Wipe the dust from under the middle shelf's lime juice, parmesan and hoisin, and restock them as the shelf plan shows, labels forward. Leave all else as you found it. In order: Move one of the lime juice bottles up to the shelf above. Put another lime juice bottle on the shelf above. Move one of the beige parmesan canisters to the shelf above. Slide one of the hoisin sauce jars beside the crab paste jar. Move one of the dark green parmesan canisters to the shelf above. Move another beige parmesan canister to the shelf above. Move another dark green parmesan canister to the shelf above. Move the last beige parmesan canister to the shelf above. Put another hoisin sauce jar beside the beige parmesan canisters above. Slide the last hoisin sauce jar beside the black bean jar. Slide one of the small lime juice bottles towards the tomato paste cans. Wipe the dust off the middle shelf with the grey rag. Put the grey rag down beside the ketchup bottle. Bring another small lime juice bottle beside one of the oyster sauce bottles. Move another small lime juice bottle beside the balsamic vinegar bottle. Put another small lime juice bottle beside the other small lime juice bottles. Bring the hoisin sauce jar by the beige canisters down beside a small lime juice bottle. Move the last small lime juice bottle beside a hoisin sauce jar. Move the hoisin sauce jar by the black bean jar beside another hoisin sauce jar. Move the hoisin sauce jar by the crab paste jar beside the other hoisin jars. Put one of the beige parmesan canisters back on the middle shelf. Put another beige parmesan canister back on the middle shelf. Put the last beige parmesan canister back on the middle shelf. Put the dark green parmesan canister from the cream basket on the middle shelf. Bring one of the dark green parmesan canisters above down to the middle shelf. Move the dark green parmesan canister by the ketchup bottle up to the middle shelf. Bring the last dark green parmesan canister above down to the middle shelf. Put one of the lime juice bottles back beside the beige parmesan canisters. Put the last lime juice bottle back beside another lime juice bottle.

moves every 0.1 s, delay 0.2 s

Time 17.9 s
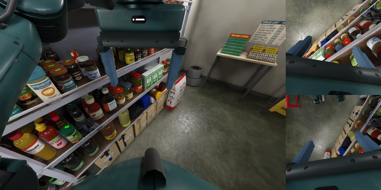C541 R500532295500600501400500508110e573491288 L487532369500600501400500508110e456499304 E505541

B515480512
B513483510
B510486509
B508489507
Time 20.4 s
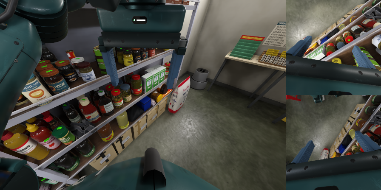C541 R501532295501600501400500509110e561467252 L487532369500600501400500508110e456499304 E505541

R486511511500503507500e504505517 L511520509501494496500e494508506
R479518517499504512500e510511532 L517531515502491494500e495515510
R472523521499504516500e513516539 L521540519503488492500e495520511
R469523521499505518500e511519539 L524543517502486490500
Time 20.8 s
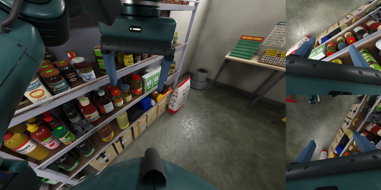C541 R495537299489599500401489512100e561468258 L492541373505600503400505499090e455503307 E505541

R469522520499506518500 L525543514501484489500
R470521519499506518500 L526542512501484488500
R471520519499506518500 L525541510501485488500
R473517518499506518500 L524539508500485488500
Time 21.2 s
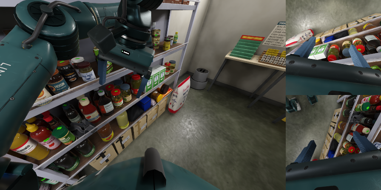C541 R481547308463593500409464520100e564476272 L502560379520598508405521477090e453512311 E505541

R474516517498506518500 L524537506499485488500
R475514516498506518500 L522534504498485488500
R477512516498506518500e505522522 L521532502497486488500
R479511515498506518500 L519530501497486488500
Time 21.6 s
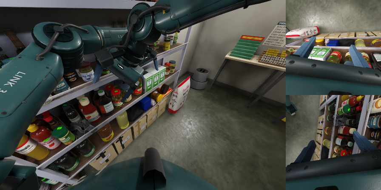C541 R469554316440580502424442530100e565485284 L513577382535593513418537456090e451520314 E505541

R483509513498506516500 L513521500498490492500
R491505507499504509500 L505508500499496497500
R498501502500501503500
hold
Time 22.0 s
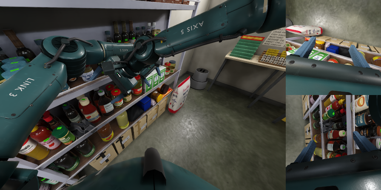C541 R462558321424565505441428537100e567494291 L519586382544589516431544443090e449525315 E505541

hold
R503509498497502502500
R507519496495504504500
R511530493492506506500
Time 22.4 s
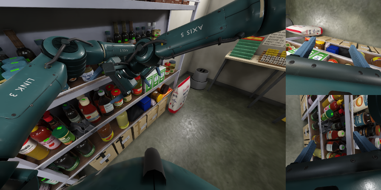C541 R463559321423564505443428539100e569495292 L519585382544589516430544443090e450525315 E505541

R513536490489507508500
R513536485487507510500
R512531482487508511500 L501501500500500499500
R510524481488508511500 L504504500501498497500
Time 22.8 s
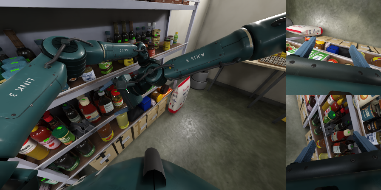C541 R468575316415553504458430558100e578509298 L519585382544589516430544443090e450525315 E505541

R507518481488507511500 L509509500502496494500
R506513482488507512500 L515513500502494490500
R506509484489507513500 L519515500502492486500
R506504486489507513500 L520514497502491484500
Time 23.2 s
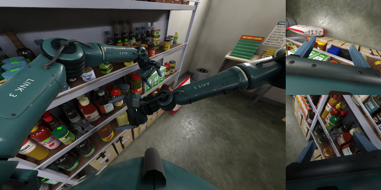C541 R471582308408540505476435572100e589529300 L523589382551584520438552441090e447527316 E505541

R505500488489507514500 L519510495502491484500e490506501
R505498490490507514500 L517507494501492483500
R506496493491507514500 L516504493500492483500
R506493496491507515500 L514502491500492483500
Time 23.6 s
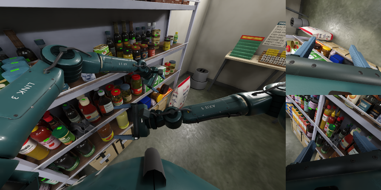C541 R474583303403521511497445583100e599552295 L531594381567568530461566436090e443531317 E505541

R507492498491507515500 L512499490500493483500
R509490500491507515500 L509497490499494483500
R509489503492507515500 L507495489499494482500
R511489505492507516500 L504494488498494482500
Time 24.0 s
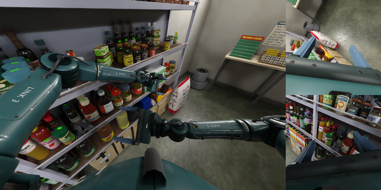C541 R477579302402502520517459589100e605575282 L537594376578550538487572432090e437537317 E505541

R513489506493507516500 L501492488497494482500
R515489508494507516500 L498490488498494483500
R516489510494507517500 L495490488498494483500
R519490512495507518500 L492489487497495482500
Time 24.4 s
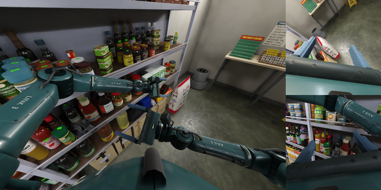C541 R483575305407482531535475590100e604595262 L537591371585528544513570430090e428548315 E505541

R521490513496507518500e472533449 L488489487497495482500
R524491513497506518500e471525455 L484488488497494482500
R527492513498505518500e468521459 L482488488496494482500
R530495513499504518500e468517465 L478489487496494483500
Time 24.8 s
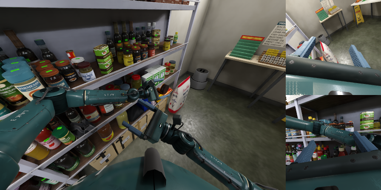C541 R492570310418460541548492588100e593610240 L532586365586507551537560429090e418565309 E505541

R533497512501502519500e471512473 L473490487497494483500
R537500510503500519500 L468490486497494482500
R540505507505498518500 L464492486496493483500
R542512502507494515500 L459493484496492484500
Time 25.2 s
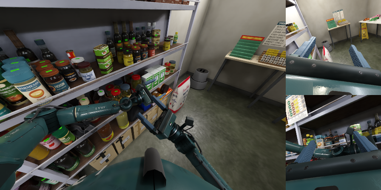C541 R510570315435437542550505586100e581615228 L518581358578486560560541431090e409581296 E505541

R544519497508490511500 L455494483497492484500
R540525493507487506500 L452497483497491485500
R534528490505486502500 L450498482497491487500
R525523491503488499500 L450499481497491489500
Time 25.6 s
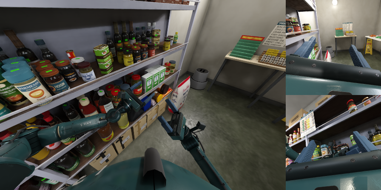C541 R526578314439425527538503593100e583614228 L500579352567475570574524438090e397587280 E505541

R516516493502491498500e516493508 L450501480497491491500
R507508497501495499500e510496506 L450502480497490493500
R501503499 L450501479497490494500
L451501477497489495500
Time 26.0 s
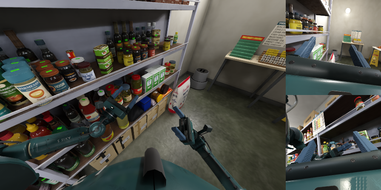C541 R535585311435426517525500597100e590612231 L478578343552470580585510448090e383582266 E505541

L452500476497489496500
L454499475497489497500
L458498476497489497500
L468498481498491498500
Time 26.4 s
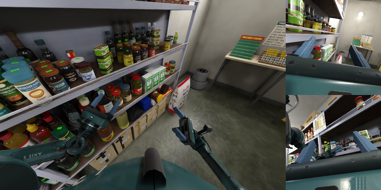C541 R534586311435426517525500597100e590612231 L457578332537471588592503462090e372568254 E505541

L478499487499494499500
L489500494499496499500
hold
L500500500
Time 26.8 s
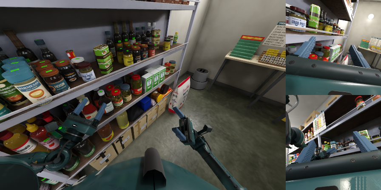C541 R534586311435426517525500597100e590612231 L447577325527472592596500472090e369558250 E505541

hold
hold
L500501500 B502498505
B505495515
B509492526
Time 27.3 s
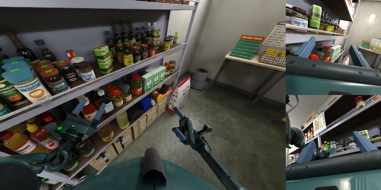C541 R534585311435426517525500597100e590612231 L447577325527472592596500472090e369559250 E505541

B512489536
B515486545
B519484553
B522482560
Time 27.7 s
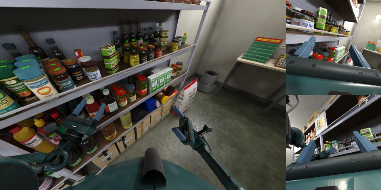C541 R534585311435426517525500597100e590612231 L447577325527472592596500472090e369559250 E505541

B523480567
B525479572
B526478575
R500500501 B527477577
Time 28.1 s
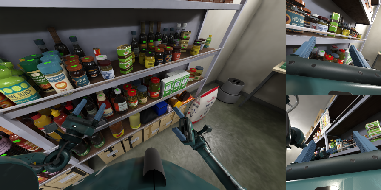C541 R534585311435426517525500597100e590612231 L447577325527472592596500472090e369559250 E505541

B528477577
B527477576
B526478574
B525480570
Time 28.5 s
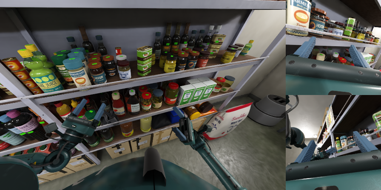C541 R534585311435426517525500597100e590612231 L446577325527472592596500472090e369559250 E505541

B523481565
B520482559
B518484551
B515487542
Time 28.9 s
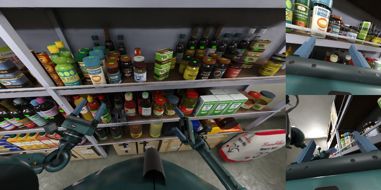C541 R534585311435426517525500597100e590612231 L447577325527472592596500472090e369559250 E505541

B511490533
B507493523
B504496513
hold
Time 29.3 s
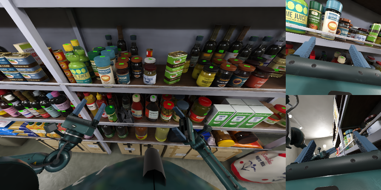C541 R534585311435426517525500597100e590612231 L447577325527472592596500472090e369559250 E505541

hold
hold
hold
hold
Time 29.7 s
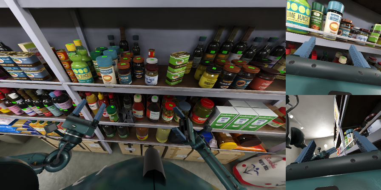C541 R534585311435426517525500597100e590612231 L447577325527472592596500472090e369559250 E505541

hold
R500496500e500496500 L500496500e500496500
R500489500e500489500 L500489500e500489500
R500485500e500484500 L500485500e500485500
R500487500e500487500 L500487500e500487500
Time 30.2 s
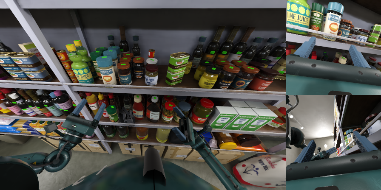C541 R534585311435426517525500597100e590612231 L447577325527472592596500472090e369559250 E505541

Re500494500
hold
L500500500
hold
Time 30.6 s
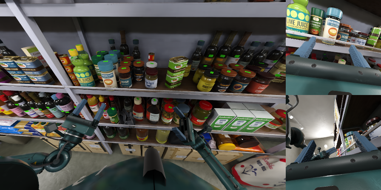C541 R534585311435426517525500597100e590612231 L447577325527472592596500472090e369559250 E505541

hold
E505495
E515482
E523472
E521475
hold
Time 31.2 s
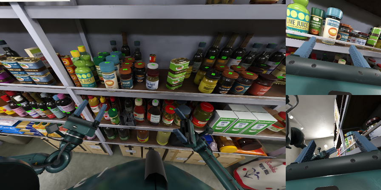C539 R537586309436426519528500596100e590613227 L450578327530472591595500468090e370560254 E507539

hold
hold
hold
hold
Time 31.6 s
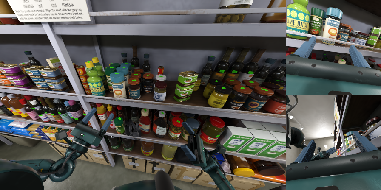C535 R542588306437426523534500594100e590614221 L456579329536472589593500463090e372561262 E510535

hold
L496494508500498500500
L492486517499494500500
L487478527498491501500
L483472534497489501491
L480468537496487501500
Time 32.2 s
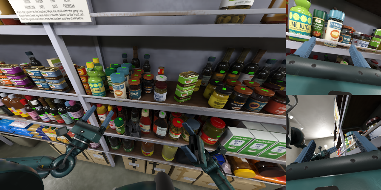C535 R542588306437426523534500594100e590614221 L453575334530473591595499468090e371559263 E510535

L480466536496485501487
L479463533495484501500
L479462531493484501490
L478461529492484500500
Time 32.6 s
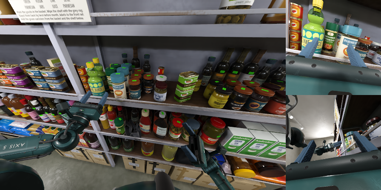C535 R542588306437426523534500594100e590614221 L445560351511479597599500489073e372558267 E510535

L479463526492484500495
L484471522493486500500
L489481517495490499500
L494491510498495499500
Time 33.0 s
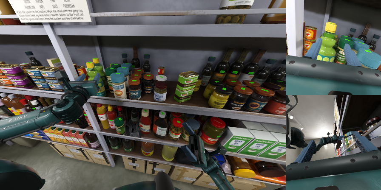C535 R542588306437426523534500594100e590614221 L435544363487490599599500513059e377562277 E510535

hold
hold
L501500499500500500500
hold
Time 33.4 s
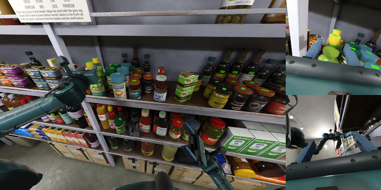C535 R542588306437426523534500594100e590614221 L433540366480493598598500520059e379563280 E510535

L500500500
L499500501
L498498504499498500500
L497495508498496500500
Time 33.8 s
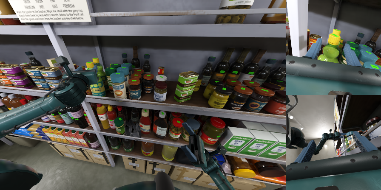C535 R542588306437426523534500594100e590614221 L433540367480493598598500520059e379563280 E510535

L497495513497494500500
L496496516496494499500
L496498515497495499500
L496500512498495499500
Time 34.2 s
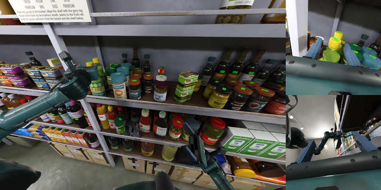C535 R542588306437426523534500594100e589614221 L431538372472498596596500528059e384565287 E510535

L498500507
hold
hold
L500500499500500500460
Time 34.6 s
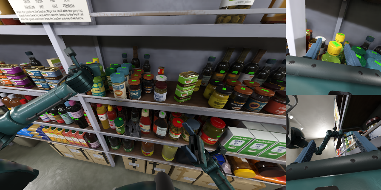C535 R542588306437426523534500594100e589614221 L430538375468500595595500532059e387566290 E510535

L500500500500500500460
L500500500500500500460
L500500500500500500460
L500500500500500500464
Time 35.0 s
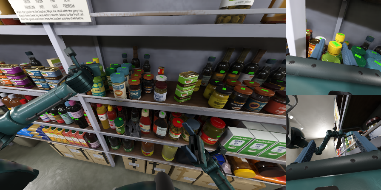C535 R542588306437426523534500594100e589614221 L430538375468500595595500532032e387566290 E510535

hold
L500499500
L500490500
L500479500
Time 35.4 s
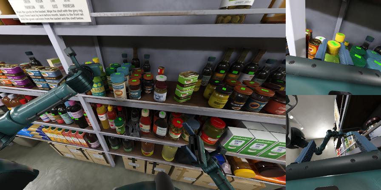C535 R542588306437426523534500594100e589614221 L430538375468500595595500532032e387566290 E510535

L500471499
L500472499
L500482499
L500493499
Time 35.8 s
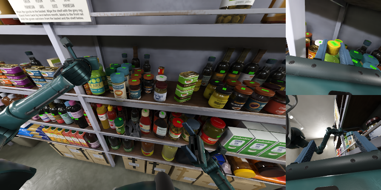C535 R542588306437426523534500594100e590614221 L430528375468501595595500532032e389563293 E510535

hold
hold
hold
L504497497501503501500
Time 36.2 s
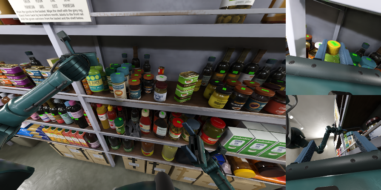C535 R542588306437426523534500594100e590614221 L430527375468501595595500532032e389563294 E510535

L508495493501506501500
L513492488500510500500
L516490484500513500500
L520488481501516500500
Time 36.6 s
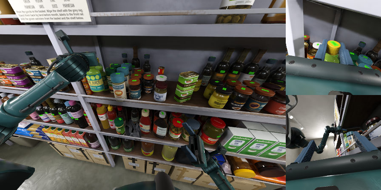C535 R542588306437426523534500594100e590614221 L434525372476500597597500524032e387562292 E510535

L522488479501517500500
L523488478500517500500
L522489478500517500500
L520490480501515500500
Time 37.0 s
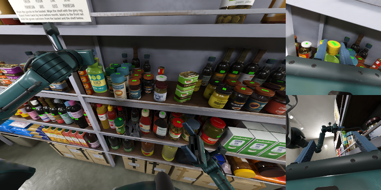C535 R542588306437426523534500594100e590614221 L443521363501501600600500499032e381558286 E510535

L518492483501513500500
L518493486501511500500
L518494487500511500500
L518493486500511500500
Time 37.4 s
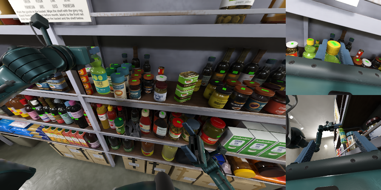C535 R542588306437426523534500594100e590614221 L453517355524500597597500476032e378554281 E510535

L518493485501511500500
L519494486501511500500
L521494486500512500500
L523493484500513500500
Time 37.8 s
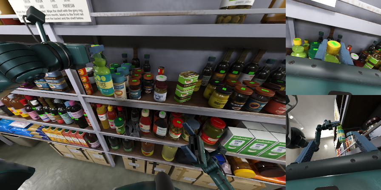C535 R542588306437426523534500594100e590614221 L460515350538500593593500462032e377553280 E510535

L526493482501514500500
L529493479501516500500
L532493476500518500500
L533493475500518500500
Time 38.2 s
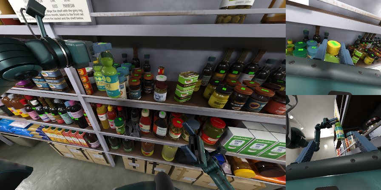C535 R542588306437426523534500594100e590614221 L471513342557500582582501443032e378552282 E510535

L533494474501518500500
L532494473501518499500
L530494473500518499500
L527495475500516500500
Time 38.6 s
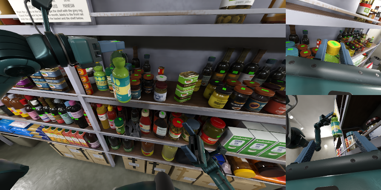C535 R542588306437426523534500594100e590614221 L486510331577500563563501423032e382553288 E510535

L522495479501514500500
L517496483501511500500
L511498489500507500500
L505498494
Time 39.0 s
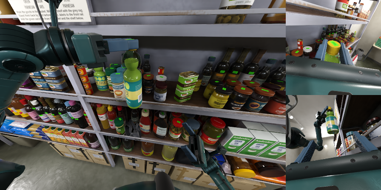C535 R542588306437426523534500594100e589614221 L496509321589500545545501411032e387553294 E510535

hold
hold
hold
L498492502500498499500
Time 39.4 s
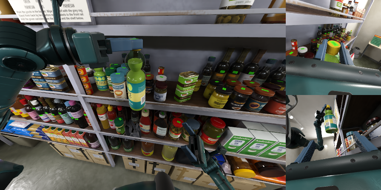C535 R542588306437426523534500594100e590614221 L498509320590501543543501410032e388553295 E510535

L497482505500495499500
L495472508500491500500
L492464510500488500500
L491456510500486499500
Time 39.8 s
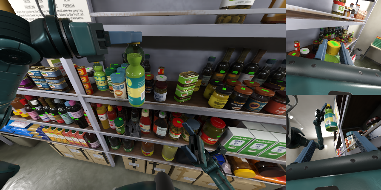C535 R542588306437426523534500594100e590614221 L496502322587501550550500413032e391549299 E510535

L490450511500484499500
L489448511501484500500
L489448510501484500500
L488449509500484499500
